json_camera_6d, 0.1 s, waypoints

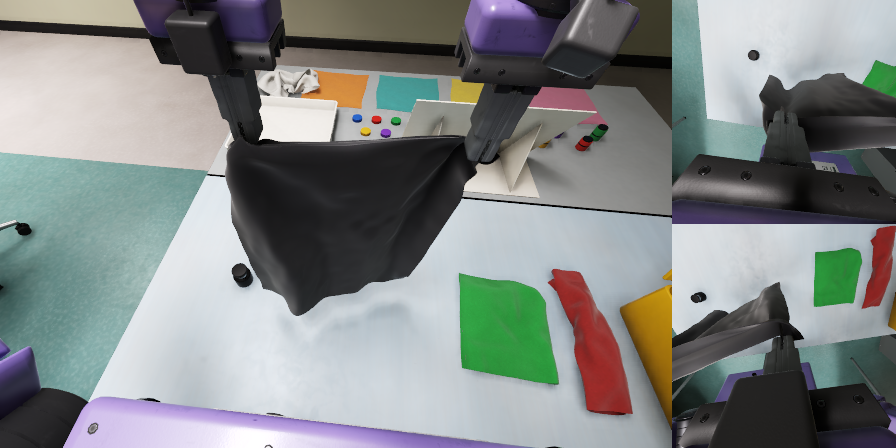R 145 -81 298, 0 58 82, 99 9 -6, 2. L -94 -103 313, 0 58 81, 99 10 -6, 3. Base. Head 6 54. Camera 683, 0 -58 -81
{"right": {"position": [0.145, -0.081, 0.298], "rotation": [0.109, -0.810, 0.576, 0.994, 0.089, -0.063], "gripper": 0.002}, "left": {"position": [-0.094, -0.103, 0.313], "rotation": [0.115, -0.809, 0.577, 0.993, 0.095, -0.065], "gripper": 0.003}, "base": [0.000, 0.000, 0.000], "head": [0.100, 0.950]}

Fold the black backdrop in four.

{"right": {"position": [0.146, -0.081, 0.298], "rotation": [0.122, -0.805, 0.580, 0.993, 0.099, -0.072], "gripper": 0.002}, "left": {"position": [-0.094, -0.103, 0.313], "rotation": [0.108, -0.810, 0.576, 0.994, 0.089, -0.061], "gripper": 0.001}, "base": [0.000, 0.000, 0.000], "head": [0.100, 0.961]}
